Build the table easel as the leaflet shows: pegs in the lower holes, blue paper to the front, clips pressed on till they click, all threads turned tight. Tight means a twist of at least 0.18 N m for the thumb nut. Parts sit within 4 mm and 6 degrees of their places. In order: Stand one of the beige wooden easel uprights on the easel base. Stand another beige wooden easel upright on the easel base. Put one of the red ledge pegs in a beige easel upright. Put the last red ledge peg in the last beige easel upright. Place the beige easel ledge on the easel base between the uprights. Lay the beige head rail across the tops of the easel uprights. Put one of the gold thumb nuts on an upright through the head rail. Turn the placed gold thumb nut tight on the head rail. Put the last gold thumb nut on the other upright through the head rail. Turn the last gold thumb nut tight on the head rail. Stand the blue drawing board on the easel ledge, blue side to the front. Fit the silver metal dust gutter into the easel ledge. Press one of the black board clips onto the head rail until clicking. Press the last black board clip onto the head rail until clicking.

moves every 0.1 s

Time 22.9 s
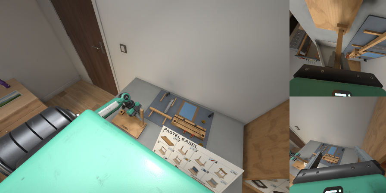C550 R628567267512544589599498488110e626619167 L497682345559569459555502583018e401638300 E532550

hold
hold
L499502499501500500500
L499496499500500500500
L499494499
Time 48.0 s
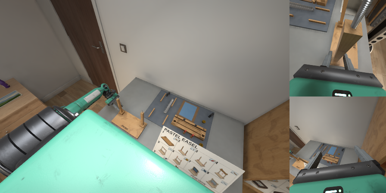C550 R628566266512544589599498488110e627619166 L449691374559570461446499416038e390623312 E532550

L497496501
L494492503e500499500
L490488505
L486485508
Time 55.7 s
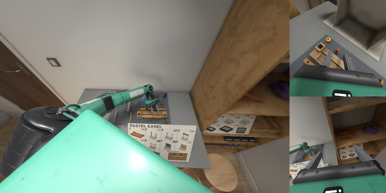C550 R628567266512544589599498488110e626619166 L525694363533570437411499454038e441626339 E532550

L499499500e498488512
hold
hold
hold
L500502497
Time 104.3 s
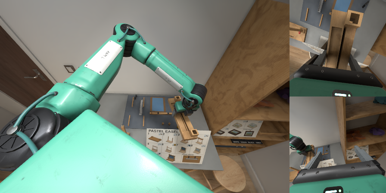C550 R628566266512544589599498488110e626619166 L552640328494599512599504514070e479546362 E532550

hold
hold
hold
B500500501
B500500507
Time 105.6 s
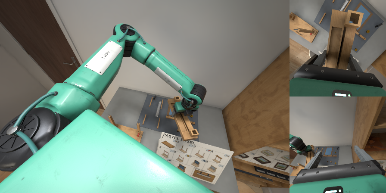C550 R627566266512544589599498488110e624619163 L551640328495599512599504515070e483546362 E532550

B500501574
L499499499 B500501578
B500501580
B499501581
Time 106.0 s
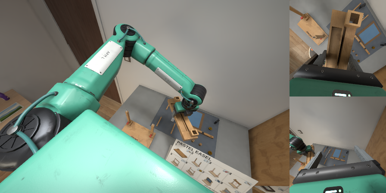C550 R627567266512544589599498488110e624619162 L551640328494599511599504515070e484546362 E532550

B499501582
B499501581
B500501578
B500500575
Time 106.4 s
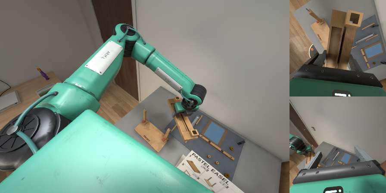C550 R628566266512544589599498488110e624619162 L552640328495599512599504515070e484546362 E532550

B499500571
B499501567
B500501560
B500500553
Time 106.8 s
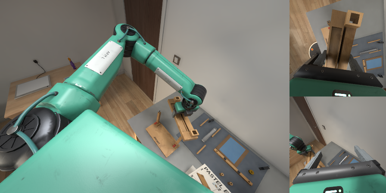C550 R628566266512544589599498488110e625619163 L552640328495599511599504515070e483546362 E532550

B500500546
B500501537
B500501528
B500500519
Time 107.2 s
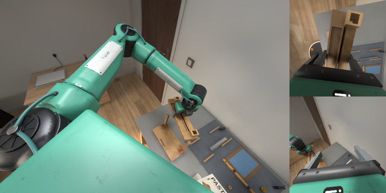C550 R628566266512544589599498488110e625619165 L552640328495599511599504515070e481546362 E532550

B500500510
hold
hold
hold
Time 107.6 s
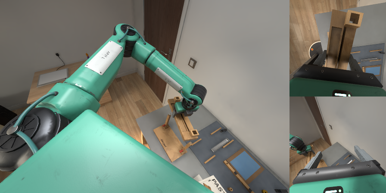C550 R628567266512544589599498488110e625619166 L552640328494599512599504515070e480546362 E532550

hold
L498499500
L499503499500498500500
L500509498501496500500
L501518496502493500500
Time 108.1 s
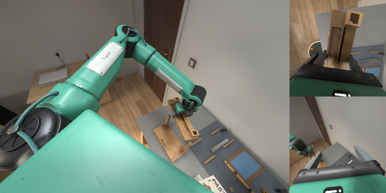C550 R628566266512544589599498488110e626619166 L552642328494599512598504518070e481548361 E532550

L503526494502489499500
L504534494502486499500
L505538495503486499500
L504534495503489499500e518524492
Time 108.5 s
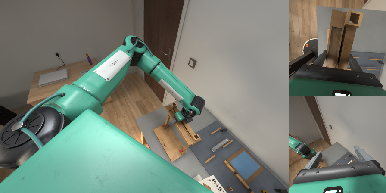C550 R628567266512544589599498488110e625619166 L554657326492599514593502537070e488558359 E532550

L502526495502492499500e514519493
L500516497501495500500e508511496
L499509499
hold
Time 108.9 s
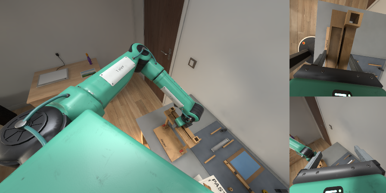C550 R627566266512544589599498488110e626619166 L555665325491598516590501544070e492563358 E532550

L498499500500500499500
hold
hold
hold
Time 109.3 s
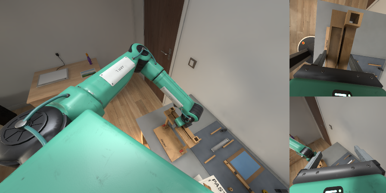C550 R628566266512544589599498488110e626619166 L555666325491598516590501544070e491563358 E532550

hold
L499501500
L498505500
L497509500499499500500
L497512500
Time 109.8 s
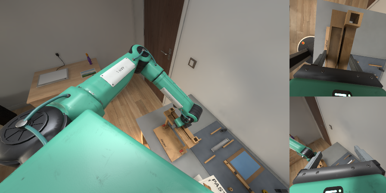C550 R628566266512544589599498488110e626619166 L555668325491598515589501545070e491565358 E532550

L497514500
L497513500
L497509500
L498506500
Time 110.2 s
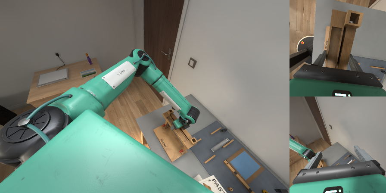C550 R628566266512544589599498488110e626619166 L554674325491598515589501545070e491569357 E532550

L498502500500499500500
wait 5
L498499499
hold
hold
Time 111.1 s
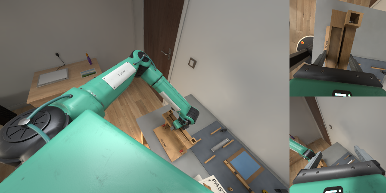C550 R628566266512544589599498488110e626619166 L554675325491598515589502546070e491570357 E532550

hold
L498500500
L498501500
L498504499
L499505499
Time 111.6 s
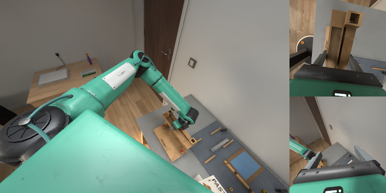C550 R628566266512544589599498488110e626619166 L554676325491598515589502546070e491571357 E532550

L499504499
L499502499
L498501500
hold
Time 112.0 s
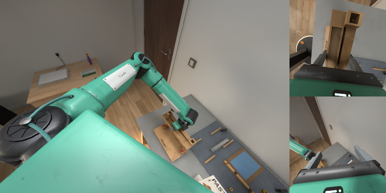C550 R628566266512544589599498488110e626619166 L554678325491598515589502546070e492572356 E532550

hold
L499498499
L499499499
L498504500
L498512500
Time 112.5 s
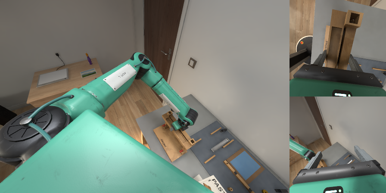C550 R628566266512544589599498488110e626619166 L554679325491598515589502546070e492573356 E532550

L498521500
L498527499e497530494
L498530500e496533493
L498532500e499526492
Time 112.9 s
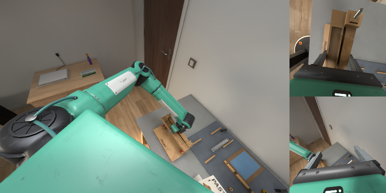C550 R628566266512544589599498488110e625619166 L553691325490598515589502546070e491584354 E532550

L498531500
L499531499e498527490
L499531499e495534488
L498530500
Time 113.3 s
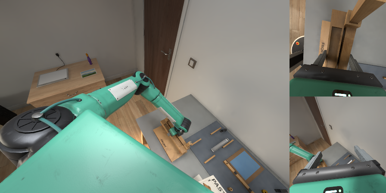C550 R628567266512544589599498488110e625619166 L554705325490598515589502546071e490596350 E532550

L498525500
L498519500
L498512500
L498506500
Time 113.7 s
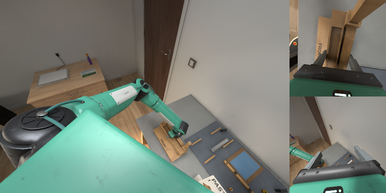C550 R627567266512544589599498488110e625619166 L554715325491599514589501546070e491602346 E532550

hold
hold
hold
R498499499500500500460 L498500500501500501526
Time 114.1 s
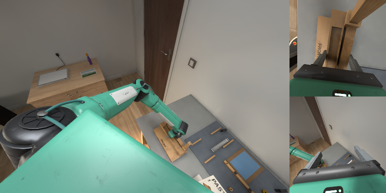C550 R627567266512544589599498488110e625619166 L554715325491599514589501546072e490603346 E532550

R498499499500500500460
R498499499500500500460 L498499500
R498499500500500500460 L499498500500500500500
R498499500500500500461 L499499500
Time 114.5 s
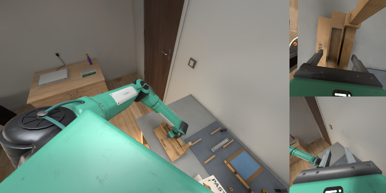C550 R628567266512544589599498488035e625619166 L554715325491599514589502546096e491603346 E532550

hold
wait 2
R499499499 L499498499
R503501501 L499496499
R508505503499499499500 L499492500
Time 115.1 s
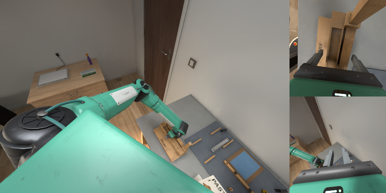C550 R628567267512544589599498488027e625620166 L554715325491599514589502546096e491603346 E532550

R517511505498499499500 L499486500
R526518507497498500500 L498480500
R533525509496497500500 L494473501
R537529510496497499500 L489467503e491477516
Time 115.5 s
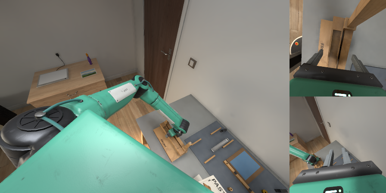C550 R640575270509548587600497491027e623621166 L553707325491599515589502546096e489598349 E532550

R537534509495497499500 L481464506e484473519
R534537508495497499500 L472465508e476474520
R531539507495497499500 L464467511e467474521
R529541506495497499500 L458469513e462474520
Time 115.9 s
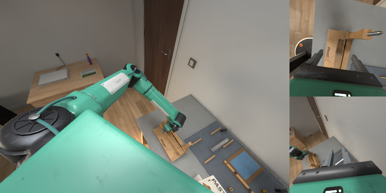C550 R655591274505554584600496497027e622622165 L542692329491599515589501546096e478586358 E532550

R527543505495497498500 L455471514e459476517
R525546503495497498500 L454473515e450483514
R523547501495497499500 L454475515e444489510
R520548500494497499500 L453477515
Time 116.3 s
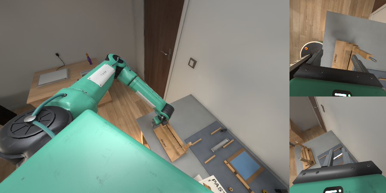C550 R667611275501560580600494503027e620624165 L523680335491599514589501546096e456578365 E532550

R517549499494496498500 L452478515
R516550497494496498500 L452478515
R513551494494496499500 L452478515e448479497
R511551493494495499500 L452478516e448476494
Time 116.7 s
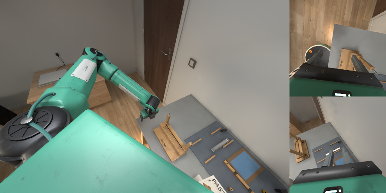C550 R675633274497567574599493510027e620625165 L503670342491599514589501546096e433569365 E532550

R508551491494495499500 L452479516e446479489
R506551489494495499500 L453480515
R503552487494494499500e496505505 L457483514e446493480
R501552486494494499500e496507506 L463486511e453498479
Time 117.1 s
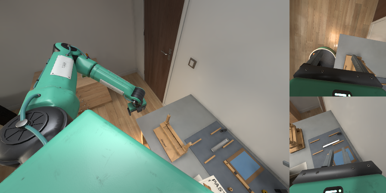C550 R678654270492572569598493518027e618627167 L486663348491599514589501546096e408563358 E532550

R499551485493494499500e497506505 L473490508
R498550484493494499500e497505504 L484493505
R496551483494494499500e496505504 L493497502
R494551481494493499500e495505504
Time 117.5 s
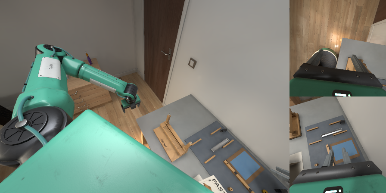C550 R678679263486579560596495529027e617630168 L476659352491599514589502546096e399561353 E532550

R491550480494493499500
R488549480494493500500
R486548481494494500500 L499499499
R486547482495494499500
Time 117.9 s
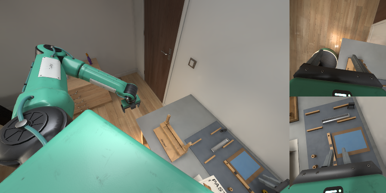C550 R673701255481584551592497539027e614632170 L476659352491599514589502546096e399561353 E532550

R486542483496494500500e493509509
R488535486496495500500e494508510
R492524491497497500500
R495514494498498500500
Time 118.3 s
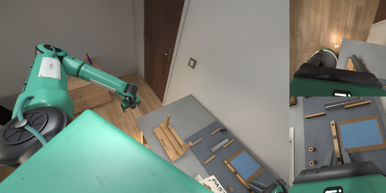C550 R668716249477586545589500546027e612635173 L476659352491599514589502546096e399561353 E532550

R497506497
hold
hold
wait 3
R499498499
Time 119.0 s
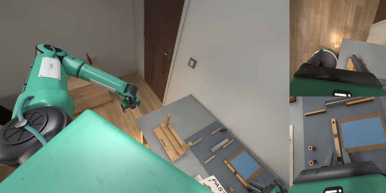C550 R668719249476587544588500547027e612635173 L476659352491599514589502546096e399561353 E532550

L500500499
R499498499
hold
L499499499
hold
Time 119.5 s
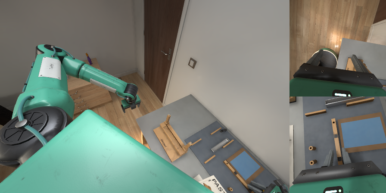C550 R667718248476587544588500547027e612635173 L476659352491599514589502546096e399562353 E532550

R499502501
R498507502
R496513505499499499500
R494517507
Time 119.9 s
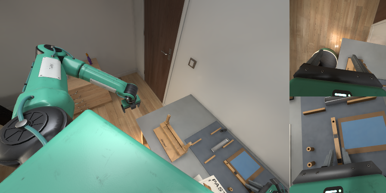C550 R667722250477587544588500547027e612636175 L476659352491599514589502546096e399562353 E532550

R494517508
R496515506
R497511504
R497506503
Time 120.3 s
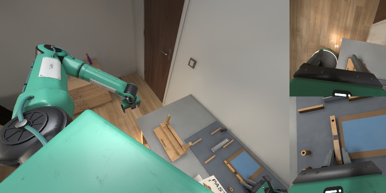C550 R665729253477587543588500548027e611638181 L476659352491599514589502546096e399561353 E532550

hold
hold
hold
R500499499500500500472
hold
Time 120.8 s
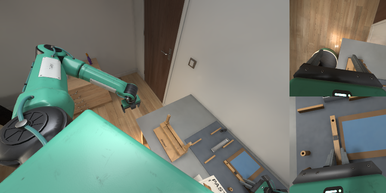C550 R665729253477587543588500548017e611638181 L476659352491599514589502546096e399562353 E532550

hold
hold
R499498499
R499495499
R498489500
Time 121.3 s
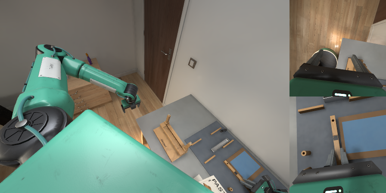C550 R665728253477587543588500548017e611638181 L476659352491599514589502546096e399562353 E532550

R496482500
R491474500500499500500e497498484
R484466500499499501500
R478461502499499502500
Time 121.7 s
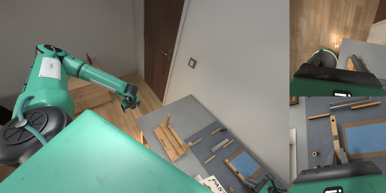C550 R660716253476588542588501548017e610636172 L476659352491599514589502546096e399562353 E532550

R473458503499498502500
R469458506499498502500e497493479
R466459508498498503500e496495483
R464461509e498495487
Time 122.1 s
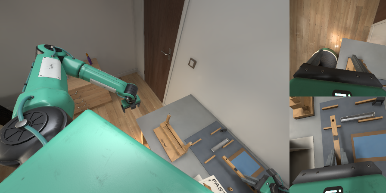C550 R647698257473588539586505550017e608633162 L476659352491599514589502546096e399561353 E532550

R464462511498498502500e499495490
R463463513498498502500e500497495
R461465514498498502500e501499499
R461467515e500501502
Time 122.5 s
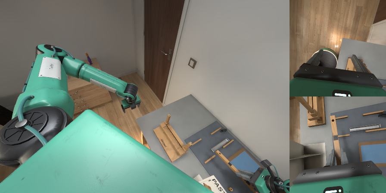C550 R631683262470589535585508552017e608631159 L476659352491599514589502546096e399562353 E532550

R461469516498499501500e501503507
R460470518498498501500e501506512
R459471519499498500500e501508516
R459472520499499500500e500510520
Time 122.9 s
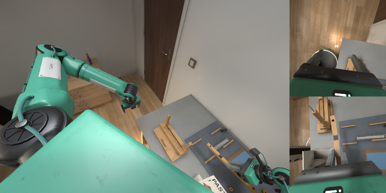C550 R616672269470589533584509553017e608633163 L476659352491599514589502546096e399561353 E532550

R460473522499500500500e500511525
R461474524499500499500e499512530
R460476525e498514535
R460477527500499499500e496515538
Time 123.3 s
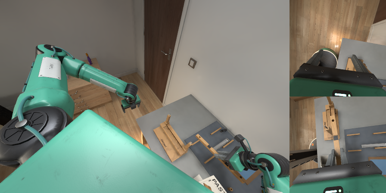C550 R596659281471590531584509553017e608638174 L476659352491599514589502546096e399561353 E532550

R461479528500500499500e493514542
R462480530501501499500e491513544
R463483532502501499500e488513546
R463486534502501498500e495507546
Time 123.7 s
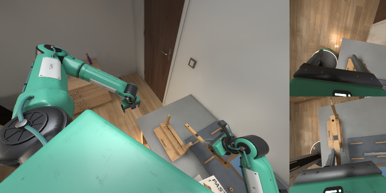C550 R580652295473591533585506552017e604644193 L476659352491599514589502546096e399561353 E532550

R464490535503502498500e500501544
R467496537504502499500e493503540
R469503538504502500500e482506536
R473511537504503499500e478507529
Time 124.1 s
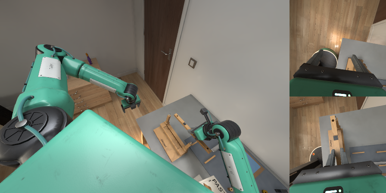C550 R566652312476590538587502549017e600646210 L476659351491599514589502546096e399562353 E532550

R478520536505503499500e479507521
R484525530504502500500e482506513
R491525521503502500500
R496520512503501500500
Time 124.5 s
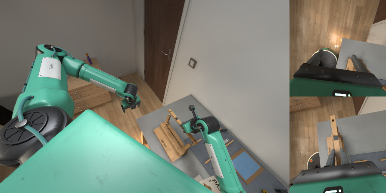C550 R560662324479588543589499547017e593648217 L476659351491599514589502546096e399561352 E532550

R499513505
R500507500
hold
hold
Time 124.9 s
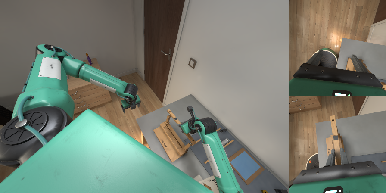C550 R559665325478587544588499547017e592649216 L476659351491599514589502546096e399562353 E532550

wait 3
R501499498
hold
R501499498
hold
hold
R501500497
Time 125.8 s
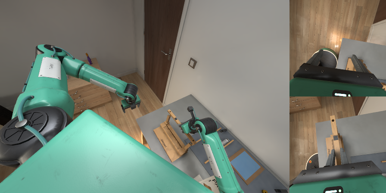C550 R560665325478587544588499547017e592649216 L476659351491599514589502546096e399561353 E532550

R501501497500501501500
R501502497
R501502497
R501504497
